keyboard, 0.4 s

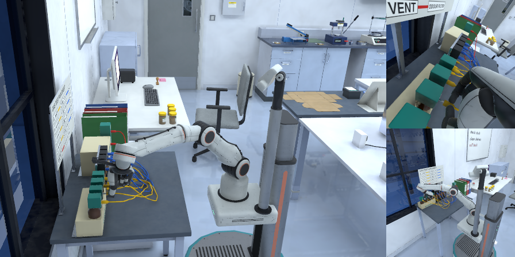R -325 965 1448, -19 97 -13, -13 10 99, 0, tips 25 53 154, 26 79 156, 9 64 88, -14 61 79, -31 59 72. Base. Camera 1109, 2 40 92, 100 -4 0

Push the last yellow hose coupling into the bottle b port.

> a9 r1 s1 thumb 1 4 -3 index 1 -3 -2
